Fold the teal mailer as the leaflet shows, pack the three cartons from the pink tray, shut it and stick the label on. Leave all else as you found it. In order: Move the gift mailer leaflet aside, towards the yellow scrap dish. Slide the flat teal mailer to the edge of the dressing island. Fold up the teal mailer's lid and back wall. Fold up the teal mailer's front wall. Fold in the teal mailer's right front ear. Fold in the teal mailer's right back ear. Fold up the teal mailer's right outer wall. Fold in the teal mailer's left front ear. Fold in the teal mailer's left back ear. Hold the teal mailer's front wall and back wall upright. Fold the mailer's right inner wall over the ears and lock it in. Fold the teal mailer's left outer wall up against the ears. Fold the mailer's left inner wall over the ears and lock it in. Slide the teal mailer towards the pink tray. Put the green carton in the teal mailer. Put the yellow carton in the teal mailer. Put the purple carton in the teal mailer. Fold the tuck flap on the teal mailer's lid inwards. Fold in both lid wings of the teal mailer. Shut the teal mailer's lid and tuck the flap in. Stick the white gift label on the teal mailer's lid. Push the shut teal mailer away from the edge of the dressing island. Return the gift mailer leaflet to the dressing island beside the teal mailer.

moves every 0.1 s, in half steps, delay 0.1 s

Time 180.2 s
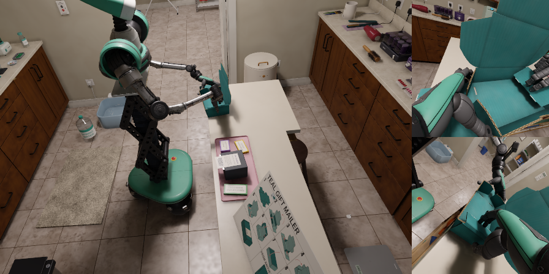C543 R497770593514599503481500598048t515527624i525590625m506590625r490540566l478539559e426718529 L488776643511565425402497483096t514532610i521372608m504372609r487376610l475391599e377733694

Rt500501500 Ll498499500
Rt500501500m500500499
Rt500501500m500500499
Rt500501500m500499500 Ll497498499
Rt500501500m500500501 Li500503501
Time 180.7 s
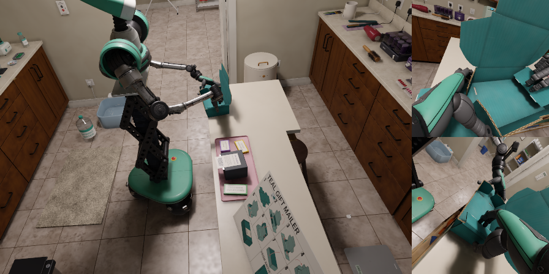C543 R497770593514599502481500598047t515529624i525590625m506590625r490540566l478539559e426718529 L488776643511565425402497483096t514532610i521372608m504372609r487376610l475391599e377733694

R504516498t500501500
R505522504t500499500i499496501m500498500
R503528502t500503499i499494501m500496500r500500497l501500498
R503530500 Li500503502l496498499
R502534494r500500497l501500497
R502538494r500500497 Li500504503
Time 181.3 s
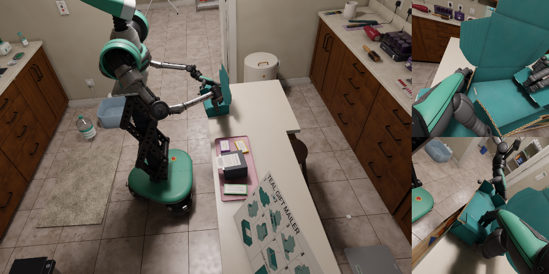C543 R497773594515599504482499598046t515528624i524589625m506588625r490540563l479539557e426719531 L488776643511565425402497483096t514532610i521372607m504372609r487376610l475390598e377733694

R503540492m500498500r500500497l500500498 Ll496498499
R503542492492502501500r500500497l500500498 Lr500500501
R502544491r500500497l500501498 Li500505503l496499499
R502540491
Rr500502501l500501498 Ll496500499
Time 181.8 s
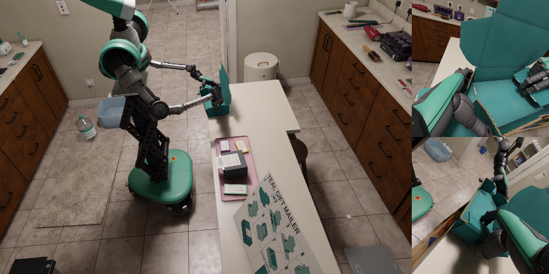C543 R497776595515599502482500598047t515526624i524588625m506588625r490541556l478540554e426719532 L488776643511565424402497483096t514532610i521372608m504372609r487375610l475390598e377733694

Rr500501502
R500522490l500501499 Ll495498499
Ll497500501
Ll497501502
R500524490
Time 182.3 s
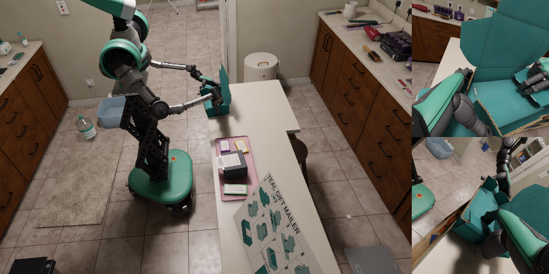C543 R498777595516599500482503598046t515526624i524587625m506587625r490543554l478541552e426719532 L488776643511565424401497483096t514532610i521373608m504372609r487375611l475390598e377733694

R500526490r500499503 Ll496500501
R500528490t500505499 Ll497502502
R499532489r500499504
R499534489 Ll496502502
R500536487 Ll496501501
hold
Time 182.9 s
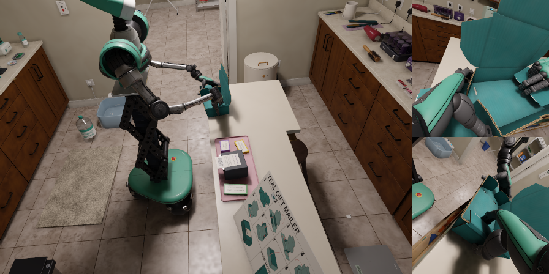C543 R498777595517599500482503598047t515525624i524587625m506587625r490542553l478541552e426719532 L488776643511564424401497483096t514532610i521373608m504372609r487375611l475390598e378733694

Rm500501500l501500501
hold
Ll495500500
Rr500500506
hold
Ll495500501
hold
Ll495500500
Ll495502501
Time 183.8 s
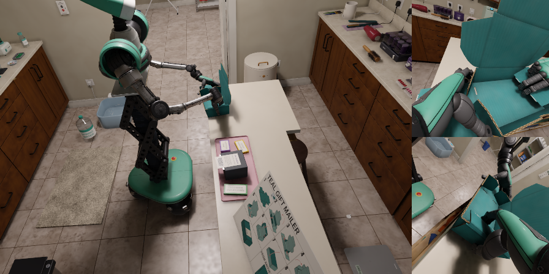C543 R498777595518598500482503598047t515525624i524587626m506587625r490542553l478541553e426720532 L488776643511565424401497483096t514532610i521373608m504372609r487375611l475390598e377733694

Li499503502
Ll496503502
R498532486t501508498i500497500m500499500r500499506l501499501 Ll495501501
R499518482t502520495i499491500m500493499
R500500477t503532489i499484499m500486498
R502490478t504536485i499481498m500485497r500500504l500501499
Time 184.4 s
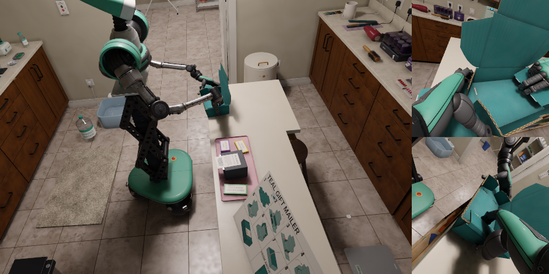C543 R498777595517599499482504598043t515527624i524586625m506583625r490542554l478540554e426719531 L488776643511565424401497483096t514532610i521373609m504372609r487375611l475390597e377733694

R502482484t505537484i499478497m500487497r500500503l500501498 Li500502501l494501501
R502478491t504537484r500500502 Li500501501l494501502
R501476496t502536484i498480498m499488497l500501498
R501480498i498482499 Li501500500l494502503
Ll494503503
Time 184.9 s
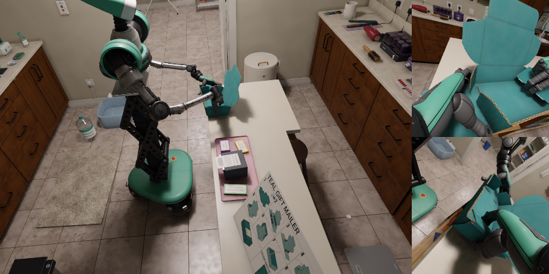C543 R497773592514599497482505598037t517530624i523583624m507580625r489543555l477542551e426718530 L488776643511565425401498484096t514532610i520374609m504372609r487375611l476391598e377733694

hold
Li501500500l492502502
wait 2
Ll491502502
Rt501535484i499480498 Li500499500
Ll490502502
R504492498
Ll490501501
R504490498 Li500500499l490501501
Ll489501501
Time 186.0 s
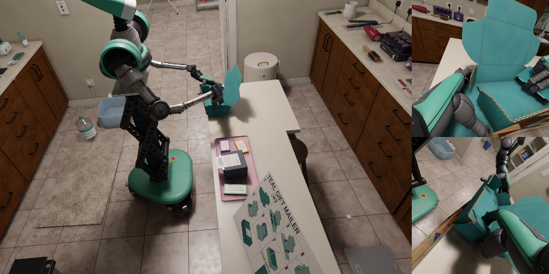C543 R497773592514599497482505598037t517530624i523583625m507580625r489543555l477542551e427718530 L488776643511565425401498484096t514532610i521372608m504372609r487375611l476391599e377733694

R503488500t500535484i499481498m499487496 Ll489502501
Ll489500500
R502490497 Ll488500500
Ll488499499
Ll488498498
Ll487498498
Rt499533486i500483499m499488497 Ll487497497
R502498501t497525491i500488500m499493498r501500500 Ll487498498
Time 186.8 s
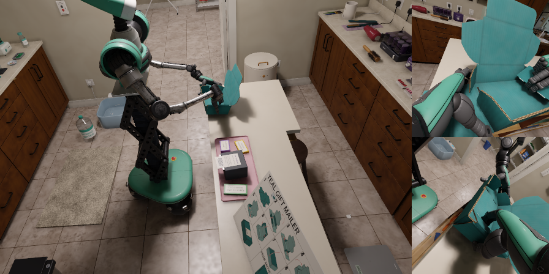C543 R497772592514599497483506598037t517530624i524583625m507580625r489543555l477542551e427718530 L488775642511565425401498484096t515532610i521372608m504372609r487375611l475390598e377733694

R502506504t496519494i501491501m499496499 Ll487497497
R502512504t496516495i501493501m499498499 Ll487497497
R502514504t496514496i501493500m499499499r500500501 Li501501501l487496496
R500516503t497512496i500494500m499500499 Ll487495495
R500516503t498512497i500495500
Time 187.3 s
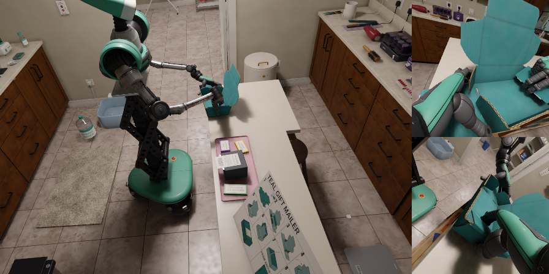C543 R497776593515599499483504598042t513526624i525584625m506581625r490544555l478542551e426719531 L488776642511565425401498484096t515532610i520372608m504372609r487375611l472387596e377733694

R499518502t499511497i500496500m500501500 Ll489496496
R500518500i500497500 Li502501501
R501516498t501511497m500502500 Ll491498497
R501518498m500501500
R501518498t501511498i500498500 Ll492498497
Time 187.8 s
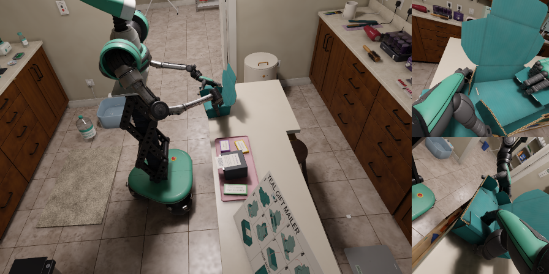C543 R497777593516599500483503598044t513525624i525584625m506583625r490544554l478542551e426719531 L488776642511565424401497484096t515532610i520372608m504372609r487375611l471386595e377733694

Rr500499502
Li502502502l493498498
Rt501511498l501499501
Ll493499498
R501520498i499498500m500501500r500499503 Ll494499498
R501522498t502511498 Ll494499498
R500526497t502510498i499497500r499499504l501500501 Ll494499498
R500528497 Li501502501
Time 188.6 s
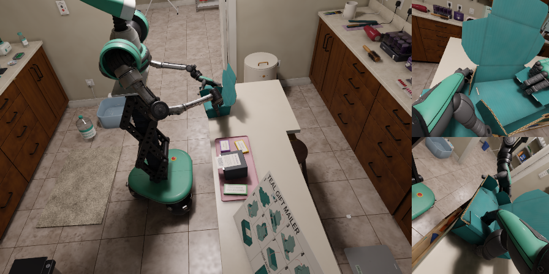C543 R498777593517599500482503598045t514524625i524584625m506584625r490543554l478541551e426719531 L488776643511565424401497484096t515532610i521372608m504372609r487375611l472386595e378733694

R501530496 Li501503501
R501532496 Ll494499499
R501532496i500499500r500499505l500500501
Ll495499499
hold
Ll495499499
Li500502502
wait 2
Ll495499499
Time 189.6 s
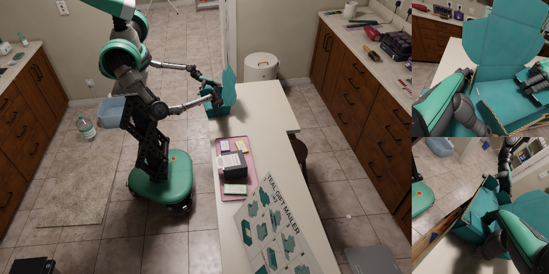C543 R498778594518598500482503598045t514523625i524582625m506584624r490542553l478541553e425720532 L487776643511564424401497484096t515532610i521373608m504372609r487375611l473387595e378733694

Rr500500506
Li500502501
hold
Ll495499499
Li499502501
L504504501499496504500
L507500501499494502500
Ll495499499
Li501500500
L508506493500496503500i501499499l497498498
L509506482i500498499
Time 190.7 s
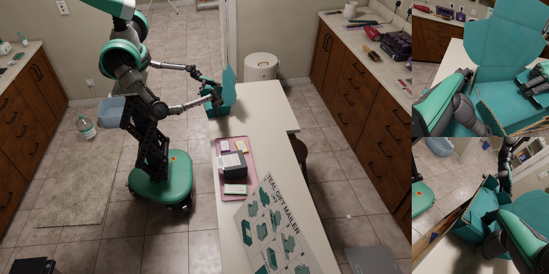C543 R498778594518598500482503598045t514523625i524582625m506584624r490542553l478541553e426720532 L488775643513564425402497481096t515532610i521374609m504372609r487375611l472388597e377733692

L507508475499496504500l498498497
L505508474498496503500
L504508478498498503500t501499500i501501501l499499498
Lt503498501
Lt505497502l499499499
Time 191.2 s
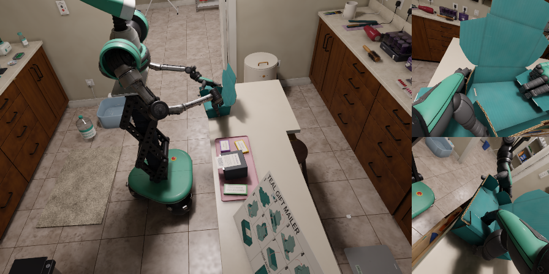C543 R498778594518598500482504598046t514522625i524582625m506584624r490542553l478541553e426720532 L489776640515565425403497478096t511534608i519370607m504372609r487375611l472386595e376734689

Li503503502
Lt506496502
Lt506500501i503501501m500500501r500504503l497495495
Lt504495506i502500501m500505506l498497497
Li501501501m500499501r500499499l498494494
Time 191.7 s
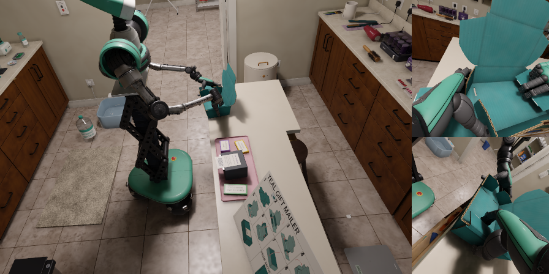C543 R498778594518598500482504598046t514522625i524582625m506584624r490542553l478541553e426720532 L488776640515565425403497478096t511534608i520370606m504372609r487377612l473385594e377734689

Lt504499501i501503502m500498498
Lt505499500i501504503m500497497
L506504489l499498498
Li501504503
Lt504497502
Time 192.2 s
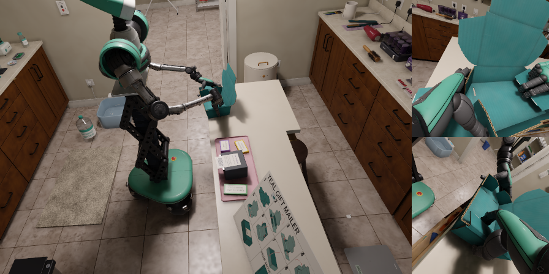C543 R498778594518598500482503598045t514523625i524582625m506584624r490542553l478541553e426720532 L489776639514564425402497478096t511535608i520369606m504371609r487375610l472382592e377734689

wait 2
R502512501501496508500t501510498r500499504l501499501 Li501503502
R502496507501494508500t501504499i500498500m500498500r500499508l501498503
R507484511t501497500i500496500m500495501r500498507l501499502
R507472511t501496500i500495500m500494501r500499507l501498503 Lt504498502i501502502l499500499
R505464509t501499499i500497500r500499505l501499503
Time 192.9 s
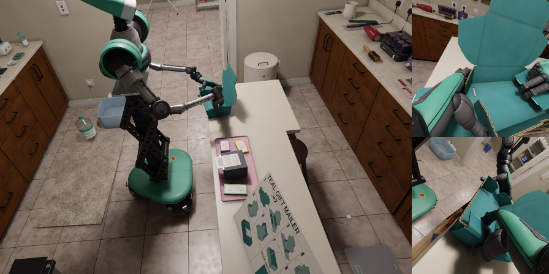C543 R499776594515599500480503598050t514516625i524579625m506581625r490541559l478540555e428719533 L489776639514564425403496478096t512534608i520369606m504371609r487375610l472382592e376734688

R504464508t501508499i500499500m500501500r500499506l501500504 Lt502497502i501504502m500501500r500502501l499500500
R504470505t501517498i500498500m500499499r500500502l500501501
R503476502t502526496i499494499m500495498r500501499l500501498 Lt500497502i502505504m500501501r500502501
R502486501t503535492i499488498m500489497r500500497l501500497 Lt502495504i502505505m500501501l499497497
R500492503r500500497l501501497
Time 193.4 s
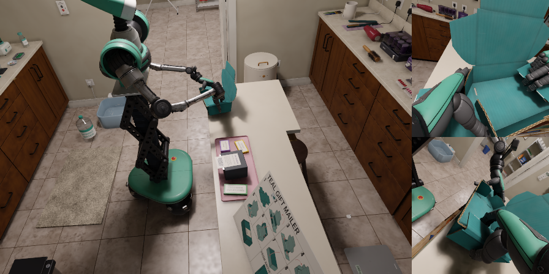C543 R500769595514599500480503598046t515514625i523577625m506574624r490541562l479539557e429717532 L489776639515564425403496478096t513533609i519369606m504372610r488377611l473384593e376734688

Rt502528494i499491499m500497500r500500497l501501498 Lt502494504i502507505m500501501r500501501
Rt501522496i499495500m500502501l500500498 Lt502494504m500502501l499499499
Rt501517498i500498500m500504501r500501497l500500498
Rt501513498i500499500m500504500l500500498 Lr500503501
Rt502511499i500499500m500503500r500501497l500501498
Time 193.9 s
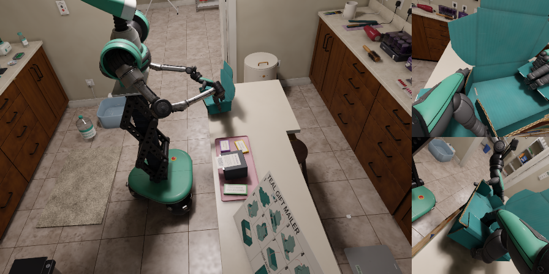C543 R500768595514599499480503598047t514515625i524578625m506575625r490542559l479540554e429717532 L489776639515564425403496478096t513531610i519371608m504374611r488377611l472383592e376734688

Rt501509499i500500501m500503500r500501499 Lt502497502l499500500
Rr500500501l500501500
Rt501511499i500498500l500500501
Rt501514498i499496499m500499500
R498504503t502519497i499493499m500496500r499500499
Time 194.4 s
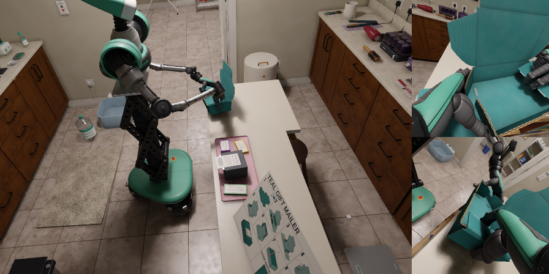C543 R500768595514599500480503598050t514513625i524578625m506579624r490542558l478541553e429717532 L489776639515564425403497478096t513530611i519372608m504374611r488378611l472383593e376734688

R499516504t502523496i499493499m500495499l500501499
R499526504r500501498l500501498 Li501504503r499501501l500501500
R498532506t502520497i500496500m500499500
R499530507t501516498i500498500m500502501
R499526507t501512499i500500501m500504501r500500499 Lr500502501
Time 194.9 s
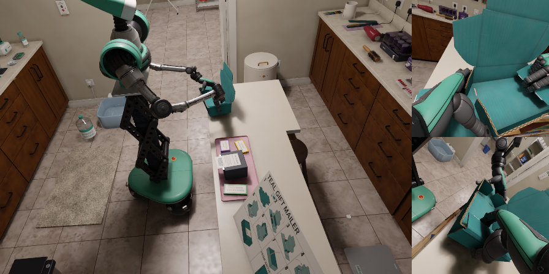C543 R500774595514599500480503598045t514515624i524576625m506574624r490543556l478542551e429718534 L489776639515565425403497477096t513530611i520372609m504374611r487377612l473385594e376734688

R499518507t501509499i500501500m500504501 Li500503502m500501501
R498510506t501508499i500501500m500504500r500499501l501500501 Lr500503501
Rt500508499r500499503l501499502 Lt503499501i500502501
Rt500510499m500501500l501499503 Lt503500500r499502501
Rt501515499i500497500m500498500 Lm500499500
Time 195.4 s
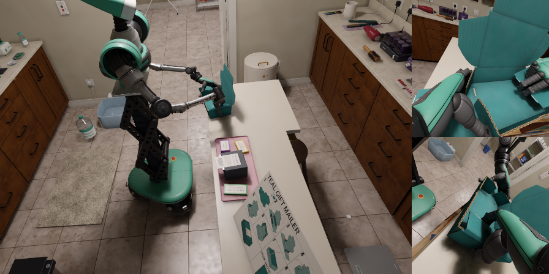C543 R500777595514599500480502598051t515513624i524578625m506580625r490542558l479541553e429719534 L489776639515565425403497477096t513531611i520372609m504375612r488378612l473385594e376734688

Rt501522497i499494499m500494499l500500501
Rt502526496i499492499m500492499r500500499l500501499 Lt503499501i500501501
Rt501524496i499494499m500495499r499501498l500501498 Lr500502501
Rt501520497i500497500m500499500
Rt501516497i500499500m500503500r500501498l500500498 Lt504499501
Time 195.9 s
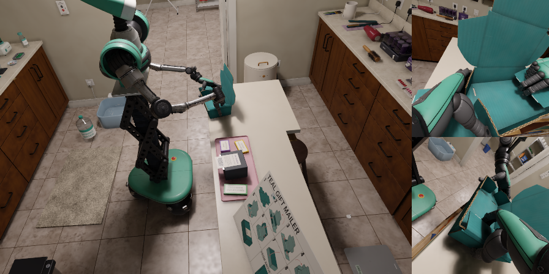C543 R500777595514599500480503598042t514517625i523574625m506572624r490543557l478542552e429719534 L489776639515565425403497477096t512531611i519372608m504374612r487378612l473385594e376734688

Rt501511498i500501500m500505501 L501504493
Rt501509499i500502500m500505501 L501506493l499499499
Rt501507499i500502500m500504501r500499501l501500501 L501508493
Rt501507500m500503501r500499503l501499502 L501510493
Rt501509499i500499500m500501500l501499503
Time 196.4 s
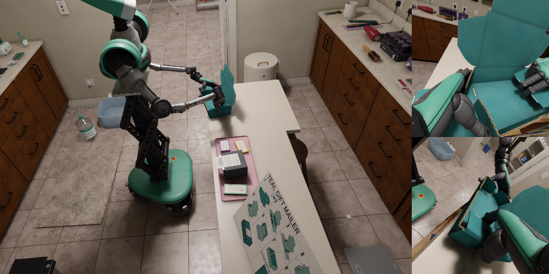C543 R500777595514599500480503598049t514514624i523578625m506579625r490542557l479541552e429719534 L489776639516565425403498477096t513532610i519372608m504374612r488378612l473385594e376734688

Rt501513499i500497500m500498500l500500501
Rt502519498i500495500m500496499r500500499 L499510492
Rt502522497i500494500m500495499l500501498
Rt502520497r500501498
Rt501516498i500498500m500501500
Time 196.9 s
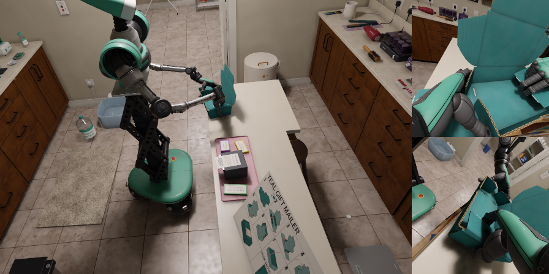C543 R500777595514599500480503598045t514516625i524576625m506575624r490542558l478541552e429719534 L489776639516565426403498477096t513532610i519371608m504374612r488378612l473385594e376734688

Rt501512499i499500500m500503501r499501498
Rt501508499i500501500r500500499 L501510493
R500500503t500503500i500499500m500499500r500499500
R503498500t500501500i500499500m500498499r500500501 L499512492
R502496497t501500500i501500500m500499499r500500501
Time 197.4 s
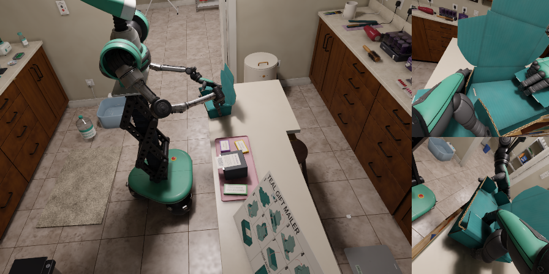C543 R500777595514599500480502598048t514513625i523576625m506576625r490542557l478541551e429719534 L489776639516565426403498477096t514532610i520371608m504374612r488378612l473385594e376734688

R504496495t501500500i500502500m500501500 Ll498498499
R504496495t500499500i500503500m500503500 Lt501497502i501502502
R504494495t500496499i500506500m500506500r500499501l500499501 L499510494
R502492497t501490499i500511500m500512500r500498505 Lr498502501
R502484497t501484499i500515500m500516501r500499505l501498505 L499512494t500498501i501504502m500501500l499500500
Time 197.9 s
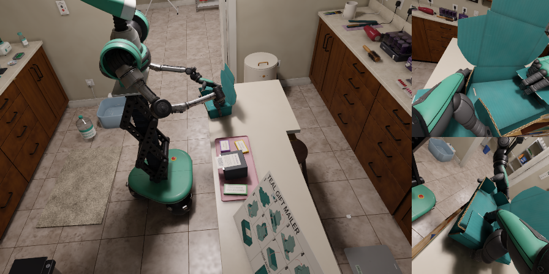C543 R500775594514599501480502598059t514508624i524583625m506582624r490541559l478541552e429718534 L489777639516565426403498477096t514532611i520371608m504374612r489378611l473384593e376735688

R501464496t501488500i500513500m500514501r500499505l500500504
R502442494t500494500r500499505l500499503
R503430490502500501500r500500503l500500502
R504428485504500505500r500500502
R503430480506502512500l500500502 Li500502502
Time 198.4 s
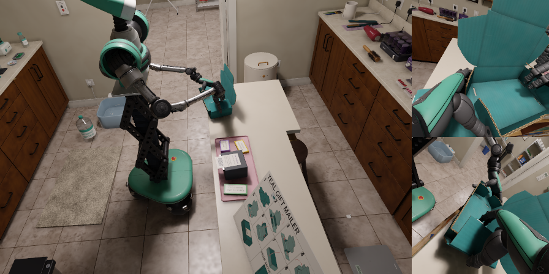C543 R500763593514599501480501598084t515497624i524596625m506596625r490540565l478539557e430715529 L489777639516565426403498477096t514532610i520372608m504375612r489378611l473384593e376735688

R504432475509502517500t500501500r500500501
R506434469510502520500l500500502 Ll499501501
R505442468510502520500l501500501 Lr498502501
R503462480507502513500 Lt500498501
hold
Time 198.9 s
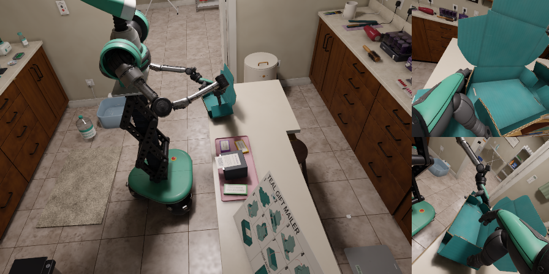C543 R500746586500600509482491598083t515498624i524596625m506596625r490540566l479539559e433711527 L489777639516565426403499477096t514532610i520371608m504375612r488378611l473384593e376735688

hold
Lt499498502
hold
hold
R503502500 Lt500499501i501503502
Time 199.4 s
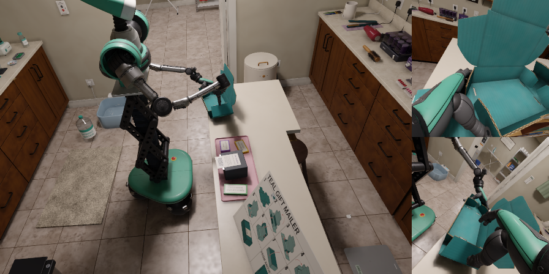C543 R500745586499600510482490598083t515498624i524596625m506596625r490541566l479539559e433711527 L489777639517565426403499477096t513531611i520371608m504375612r488378611l473384593e376735688

R504502498 Lt501499501
hold
Lt501498501
Lm500500501r498501501
hold
R506506482507504501500t500507500i500494500m500494500
R515516451519510502500t500513500i500489500m500489500 Lr498502501
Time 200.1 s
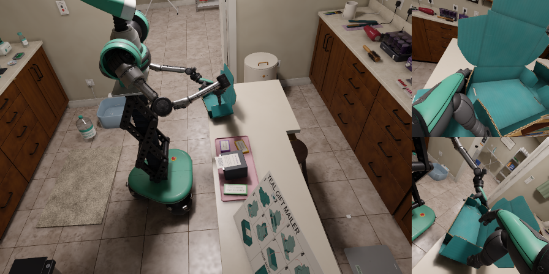C543 R500746585499599511483489598081t515499624i524595625m506595625r490541566l479539559e433711527 L489777639517565426403499477096t513531611i520371608m504375613r489378611l473384593e376735688

R521528428529514505500t500513500i500488500m500488500
R522534423532514505500t500512500i500488500m500488500 Li500503502
R520544429530514503500t500511500i500488500m500488500
R515558438529516502500i500496500m500496500r500500499
R507566465523512503500t500499500i500499500m500499500r499500500
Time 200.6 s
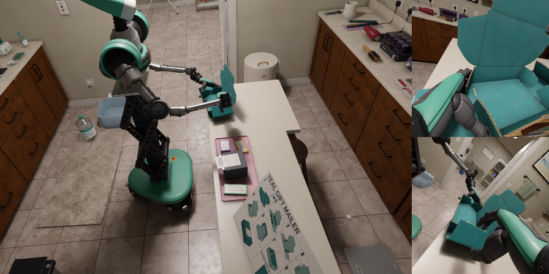C543 R505755568499593537496463593044t515518624i524577625m506577625r490541566l479539559e428713524 L489777639517565426403499477096t513531611i520371608m504375613r488378611l473384593e376735688

R500566503512506501500t500501500i500498500m500498500
R495550532t501510498i499493499m500493498r500500499
R490530545t500501500i500498500m500498500r501500500
R489510550t500507499i500496499m500496499
R488500551t500496501i501502501m500502501e484512501
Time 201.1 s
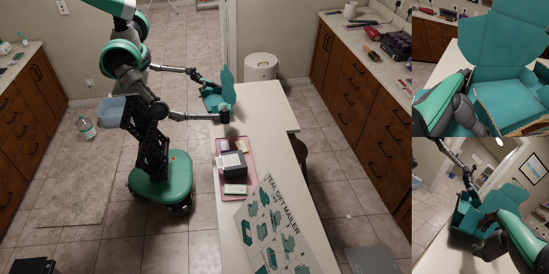C543 R503766575500591542499458591037t515521624i523573625m506573625r491540566l479539559e427717529 L489777639517565426403499477096t514531611i520371608m504375613r488378611l473384593e376735688

R489496550r499500500
R489496547i500503501m500502501
R492496547500500500500i500502500
R492500542497500500500
R493502538493496499500
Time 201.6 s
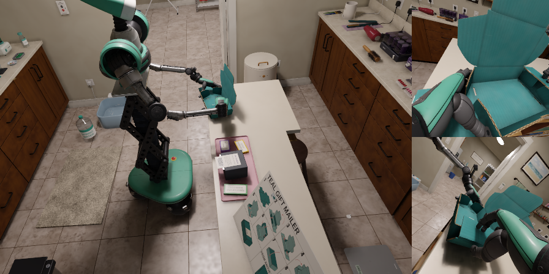C543 R500765587500591541499459591041t515519624i524575626m506575625r490540566l479539559e424720530 L489777639517565426403499477096t514531611i520371608m504375613r488378611l473384593e376735688

R496504535484490498500t500501500i500499500
R500508526480486497500
R504510518481480492500
R507510511483476489500
R507508508484476488500
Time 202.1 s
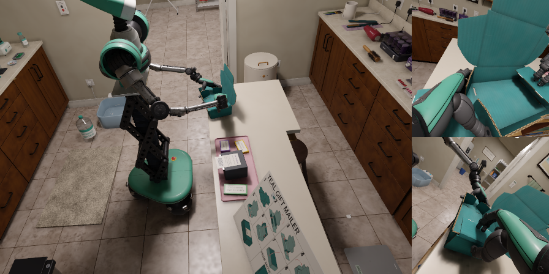C543 R500767592500596527484474595041t515519624i524574626m506575625r490540566l479539559e429718533 L489777639517565426403499477096t514531611i520371608m504375613r488378611l473384593e376735688

R505510506481482485500
R501514508475492483500t500501500
R499512507475500483500
R499508504480502487500
R499504502486502492500t499502500
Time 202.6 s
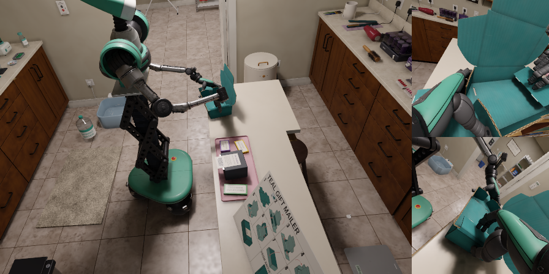C543 R500769593510599510475493596041t515519624i524574625m506575625r490540566l479539559e430717533 L489777639517565426403499477096t514531611i520371608m504375613r488378611l473384593e376735688

R502504501492502497500
hold
hold
Rt500501500
R504504501498500499500m500495500
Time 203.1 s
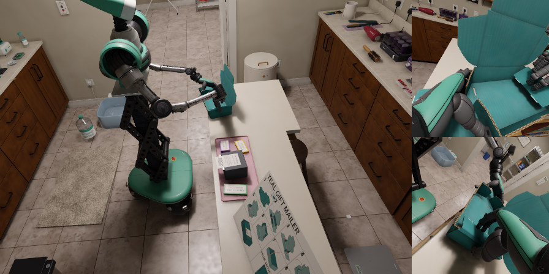C543 R500769593513599505475499597040t515519625i524574625m506575625r490540566l479539559e430717532 L489777639517565426403499477096t514531611i520371608m504375613r488378611l473384593e376735688

R508508499494500498500
R511510499494500498500m500495500
R509510495t501509499i499496500m500498499r500500499
R506510492r500500498l500500499
R505512491i500496499l500500498
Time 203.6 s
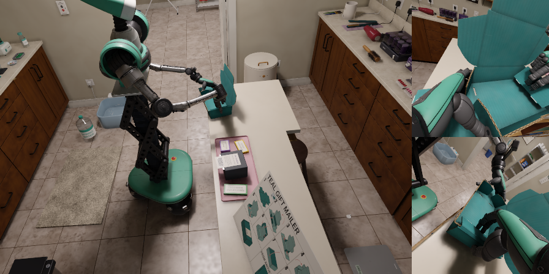C543 R502772592514599502475502597032t515525624i523572626m506571625r490540565l479539559e430717533 L489777639517565426403499477096t514531611i520371608m504375613r488378611l473384593e376735688

R503510492t500506499i500495499m500495499r500500498
R503510492i500495499
R505510491
R505510491t500503499
R504510488t501504499m500496499 Lr499502501
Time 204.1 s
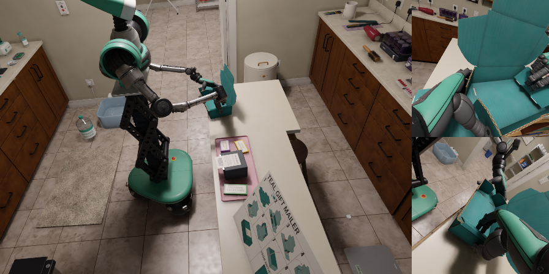C543 R502772591514599503475501597029t515527624i524571625m506571625r490540563l478539557e430717533 L489777638516565426403499477096t514530612i520371608m504375613r488378611l473384593e376735688

R504508488497500500500 L500514497
hold
Rt500502500 Lt501496503i501506504m500501500r499499500l498499499
hold
Lt501496503i500506504
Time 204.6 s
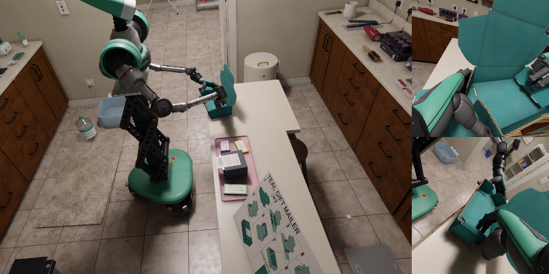C543 R502772591514599502475501597029t515528624i524572625m506572625r490540563l478539557e430717533 L489777638516565426403499477096t514529613i521373610m504376613r489377611l474384593e376735688

Lt501495503i500506504m500501501r499501501
L500512497l498500500
Lm500501501
Lm500502501r499502501l498501501
hold
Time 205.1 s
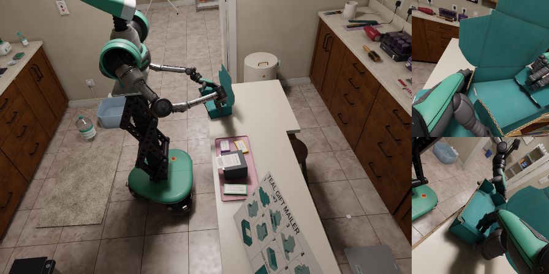C543 R502772591514599502475501597029t515528624i524572625m506572625r490540563l478539557e430717533 L489777638516565426403499478096t514528614i521374611m504377614r489377611l474385594e376735688

Ri498493501m497492502
Ll498501501
hold
Rt502504499 Li499504503l498501501
Rm500494498 Lt500496502r499502501
Lm501502501l498501502
Rt501505499m500493498 L500514497
Ll498502502
Lm500502501
